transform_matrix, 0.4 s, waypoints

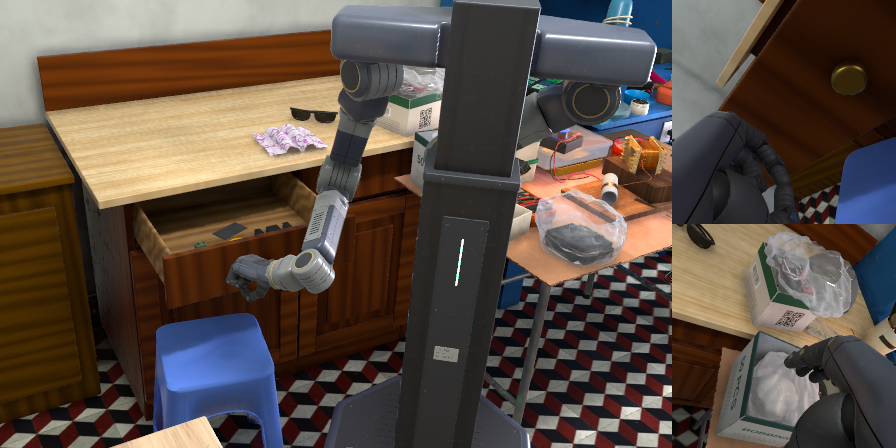R 423 38 337, 2 6 -100, 95 31 4, 96, tips 15 -12 123, 21 106 124, 4 106 125, -13 107 122, -28 104 102. L -42 453 32, 5 48 -87, -52 -73 -44, 0, tips 17 -39 106, 19 -51 108, 6 -43 69, -10 -41 61, -22 -40 55. Camera -1318 58 938, 87 13 -48, 17 -98 5
right matrix: -0.307 0.952 0.020 0.423 0.950 0.305 0.060 0.038 0.051 0.037 -0.998 0.337; gripper: 0.096; thumb: 0.015 -0.012 0.123; index: 0.021 0.106 0.124; middle: 0.004 0.106 0.125; ring: -0.013 0.107 0.122; little: -0.028 0.104 0.102
left matrix: 0.850 -0.524 0.050 -0.042 -0.479 -0.732 0.485 0.453 -0.218 -0.436 -0.873 0.032; gripper: 0.000; thumb: 0.017 -0.039 0.106; index: 0.019 -0.051 0.108; middle: 0.006 -0.043 0.069; ring: -0.010 -0.041 0.061; little: -0.022 -0.040 0.055

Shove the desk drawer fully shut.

right matrix: -0.306 0.952 0.021 0.423 0.951 0.305 0.061 0.038 0.052 0.039 -0.998 0.337
left matrix: 0.848 -0.528 0.042 -0.028 -0.477 -0.727 0.493 0.464 -0.230 -0.438 -0.869 0.020; thumb: 0.018 -0.042 0.105; index: 0.019 -0.050 0.107; middle: 0.006 -0.043 0.068; ring: -0.010 -0.041 0.060; little: -0.021 -0.040 0.056
